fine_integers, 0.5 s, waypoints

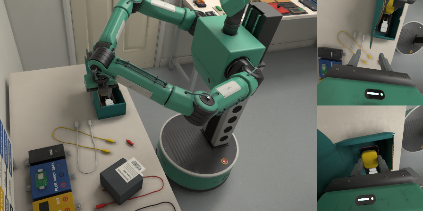R 656 -43 61, -1 0 -100, -100 -2 1, 45. L 725 175 214, 0 -24 -97, -100 -1 0, 56. Base. Camera 880 972 979, -33 -63 -70, -93 36 12
65633,-4307,6128,22333,-21932,-133,4472,72466,17454,21413,21003,-20830,2496,5628,0,0,0

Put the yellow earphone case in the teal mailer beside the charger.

65567,-4362,2642,22520,-21807,-18,3374,72393,17416,21470,20923,-20927,2469,5628,-1,-4,-1
